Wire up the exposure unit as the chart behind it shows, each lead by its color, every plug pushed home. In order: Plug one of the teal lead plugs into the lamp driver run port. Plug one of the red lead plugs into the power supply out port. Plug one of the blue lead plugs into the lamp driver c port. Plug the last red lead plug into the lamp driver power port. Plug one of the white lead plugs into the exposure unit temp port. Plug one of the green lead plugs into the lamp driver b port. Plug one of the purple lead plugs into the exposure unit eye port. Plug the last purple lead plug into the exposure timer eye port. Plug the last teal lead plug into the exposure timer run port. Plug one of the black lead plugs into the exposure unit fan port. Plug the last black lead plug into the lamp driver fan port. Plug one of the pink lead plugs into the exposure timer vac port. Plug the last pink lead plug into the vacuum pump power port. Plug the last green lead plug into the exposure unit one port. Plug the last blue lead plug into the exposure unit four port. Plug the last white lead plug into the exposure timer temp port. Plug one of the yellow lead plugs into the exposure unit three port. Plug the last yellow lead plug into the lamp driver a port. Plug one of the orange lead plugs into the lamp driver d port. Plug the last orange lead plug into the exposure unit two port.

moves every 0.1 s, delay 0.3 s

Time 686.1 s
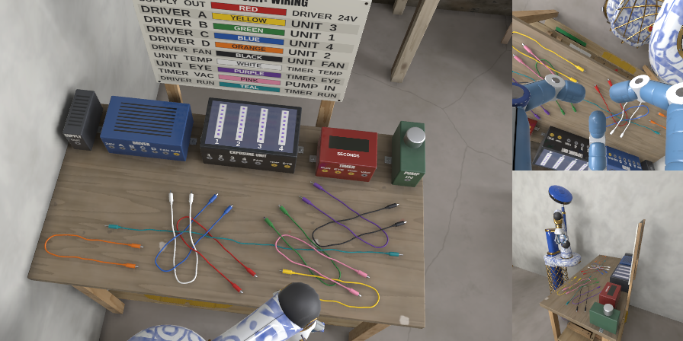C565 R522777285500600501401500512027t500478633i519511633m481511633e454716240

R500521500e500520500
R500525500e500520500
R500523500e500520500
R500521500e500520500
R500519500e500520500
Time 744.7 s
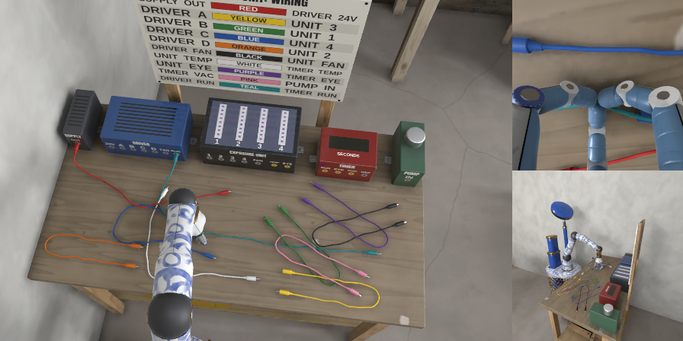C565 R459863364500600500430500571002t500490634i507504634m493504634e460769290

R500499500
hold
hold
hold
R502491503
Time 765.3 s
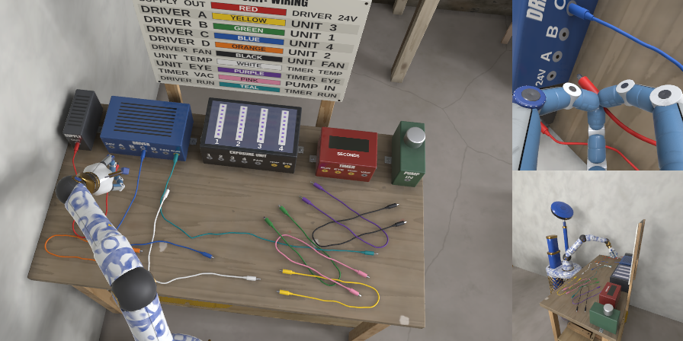C565 R396847409513576564486565425001t500493630i509504633m491504633e436782306

R501502506502499501500
R502500501
hold
hold
hold
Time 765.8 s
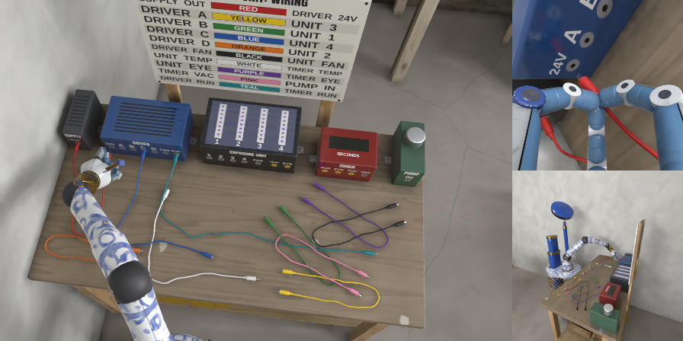C565 R393852418506569573494573432001t500493630i509504633m491504633e434786310

R501499500
hold
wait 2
R502498504499502500500
R503497507497503500500
R501500508498502500500
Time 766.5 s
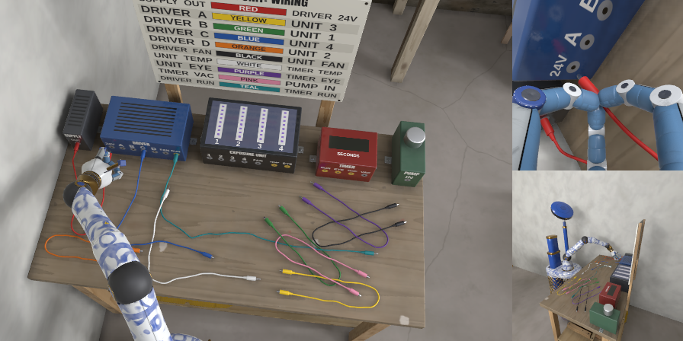C565 R393852418506568573494573432001t500493630i509504633m491504633e434786310

R498502506
R498502504
R500501504
R501499504
R501499504
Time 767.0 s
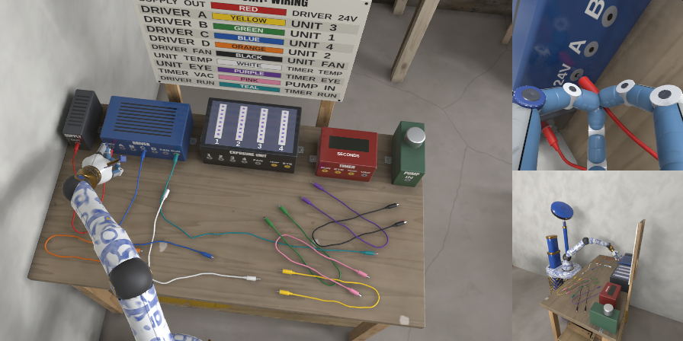C565 R393853422508570571492571430001t500493630i509504633m491504633e433789313

hold
R501500503
hold
hold
R502500505
R502500507
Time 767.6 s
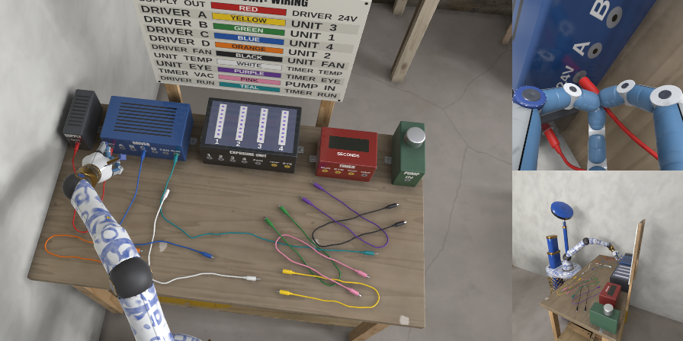C565 R393852422508570571492571430001t500494630i509504633m491504633e433790314

R502500508
R502500509
R503500511
R503501511
hold
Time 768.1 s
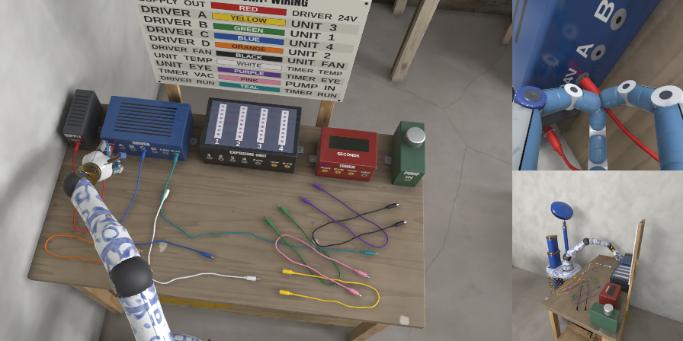C565 R393852424508570571492571430001t500495629i509506633m491505633e433792315

Rt500503498
R502500504
R502501501t500502499i488492492
R501501500t500499500i492494494m508494494
R501500499t500494502i499498498m501499498
R501500499t500491503i504502500m496502500
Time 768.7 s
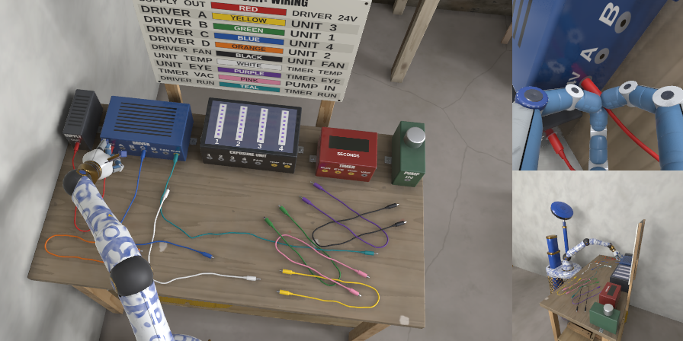C565 R393852425508570571492571430002t500495629i509506632m491506633e433792315

R501499498t500491503i505503500m496503500
R500497495t500492503m496503500
R499494493t500496501
R499489489t500497500i503502500m497502500
R498485484
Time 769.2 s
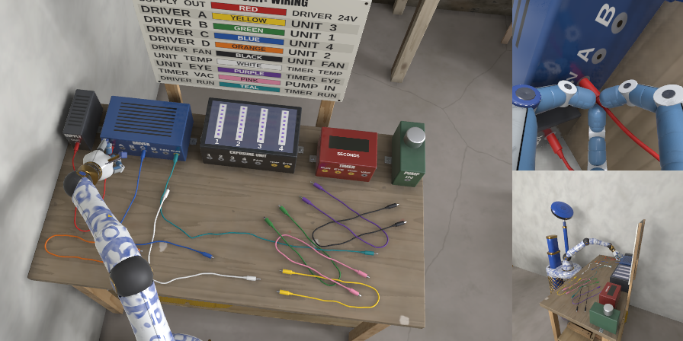C565 R394852424508570571492571430012t500486632i512507632m488507632e433790314

R498479480
R498477479
R499485486
hold
hold
